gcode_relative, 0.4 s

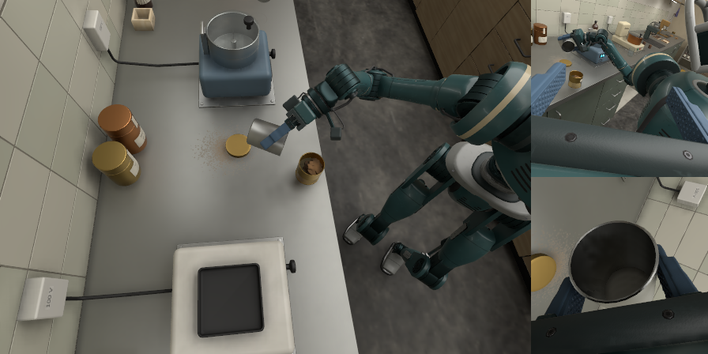R 407 -556 181, 82 -29 -50, 57 25 78, 66. L 317 116 427, -22 -97 -7, -97 22 8, 110. Camera 697 -363 771, -33 -22 -92, -64 77 5

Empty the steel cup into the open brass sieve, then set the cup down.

T1 G91 G1 X25.9 Y-36.1 Z-4.1 A13.5 B1.5 C-9.8 S56.3
